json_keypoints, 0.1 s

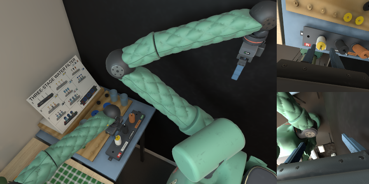R 102 -363 1523, 0 0 -100, 0 -100 0, 110. L 545 -85 1021, 0 0 -100, 6 -100 0, 42. Base. Camera 133 316 2059, 34 -54 -77, -86 -51 -2
{"right": {"points": [102.2, -363.5, 1643.1, 101.9, -298.4, 1523.1, 102.0, -428.4, 1523.0]}, "left": {"points": [545.5, -84.6, 1141.4, 547.1, -115.7, 1021.4, 543.5, -53.7, 1021.4]}, "base": [0.0, 0.0, 0.000]}

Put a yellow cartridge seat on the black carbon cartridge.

{"right": {"points": [101.9, -363.5, 1643.2, 101.7, -298.4, 1523.2, 101.8, -428.4, 1523.1]}, "left": {"points": [576.7, -104.6, 1147.4, 578.4, -135.6, 1027.4, 574.8, -73.6, 1027.4]}}
